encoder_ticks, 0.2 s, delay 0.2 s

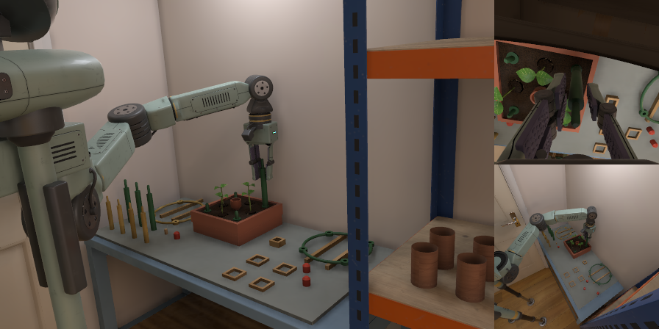R joints -26 106 87 69 76 99 138, 829 -104 172, 0 0 -100, -4 -100 0, 26. Torso joints 618. Base. Camera -314 -734 543, 83 50 -25, 50 -87 -7
1753,3254,3039,2832,2913,3170,3615,26,618,0,0,2048

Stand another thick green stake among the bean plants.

1756,3266,3031,2820,2905,3184,3619,32,618,0,0,2048
